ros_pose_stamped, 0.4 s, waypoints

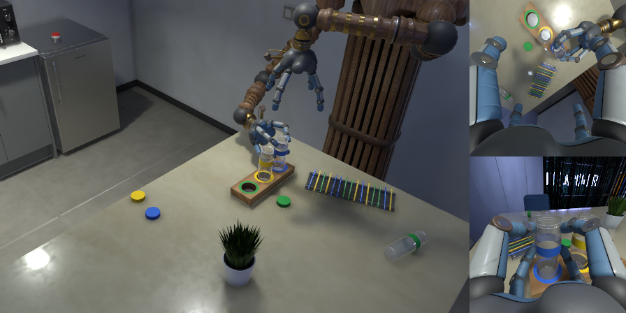R 660 -21 135, 28 96 1, 68 -20 -70, 65, tips 0 -41 177, 41 2 177, 5 43 178, -43 -4 177. L 695 27 399, 0 0 -100, 0 -100 0, 195, tips 0 110 179, 110 0 179, 0 -110 179, -110 0 179. Base. Camera 1910 758 1123, -63 -51 -58, -66 75 6
right_pose: {position: {x: 0.6595, y: -0.0208, z: 0.1354}, orientation: {x: -0.682, y: -0.176, z: -0.365, w: 0.608}}
right_gripper: {position: 0.0646}
right_thumb: {thumb_x: 0.0000, thumb_y: -0.0408, thumb_z: 0.1771}
right_index: {index_x: 0.0414, index_y: 0.0021, index_z: 0.1769}
right_middle: {middle_x: 0.0052, middle_y: 0.0434, middle_z: 0.1776}
right_ring: {ring_x: -0.0433, ring_y: -0.0042, ring_z: 0.1775}
left_pose: {position: {x: 0.6951, y: 0.0266, z: 0.3995}, orientation: {x: -1.000, y: 0.000, z: 0.001, w: 0.001}}
left_gripper: {position: 0.1954}
left_thumb: {thumb_x: 0.0000, thumb_y: 0.1097, thumb_z: 0.1788}
left_index: {index_x: 0.1097, index_y: 0.0000, index_z: 0.1789}
left_middle: {middle_x: 0.0000, middle_y: -0.1097, middle_z: 0.1788}
left_ring: {ring_x: -0.1098, ring_y: 0.0000, ring_z: 0.1788}
base: {forward: 0.0000, left: 0.0000, turn_left: 0.000}

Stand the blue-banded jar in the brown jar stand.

right_pose: {position: {x: 0.6593, y: -0.0204, z: 0.1305}, orientation: {x: -0.684, y: -0.176, z: -0.365, w: 0.607}}
right_gripper: {position: 0.0493}
right_thumb: {thumb_x: 0.0020, thumb_y: -0.0262, thumb_z: 0.1711}
right_index: {index_x: 0.0200, index_y: -0.0124, index_z: 0.1674}
right_middle: {middle_x: -0.0122, middle_y: 0.0194, middle_z: 0.1671}
right_ring: {ring_x: -0.0193, ring_y: 0.0123, ring_z: 0.1670}
left_pose: {position: {x: 0.6952, y: 0.0267, z: 0.3995}, orientation: {x: -1.000, y: 0.000, z: 0.001, w: 0.001}}
